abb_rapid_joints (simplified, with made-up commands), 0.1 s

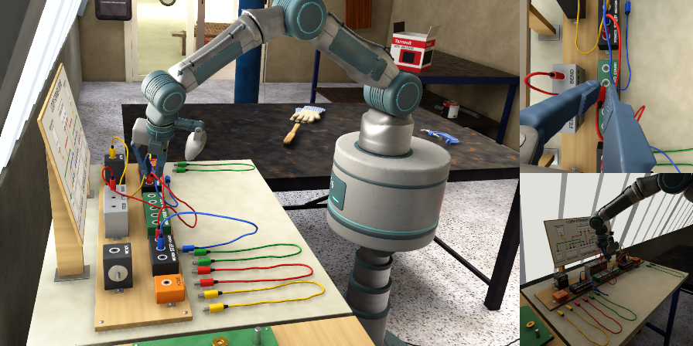R joints -22 53 69 -25 63 -46, 695 172 139, 10 -37 -92, -98 13 -16, 11. Torso joints 250. Base. Camera 630 1396 655, -15 -91 -38, -99 13 7
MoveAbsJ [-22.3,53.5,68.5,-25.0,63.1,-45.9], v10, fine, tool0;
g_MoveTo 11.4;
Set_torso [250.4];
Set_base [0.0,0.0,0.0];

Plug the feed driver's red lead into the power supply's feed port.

MoveAbsJ [-18.2,54.0,61.1,-8.2,61.0,-53.3], v800, fine, tool0;
g_MoveTo 0.0;
Set_base [-0.1,0.0,0.0];
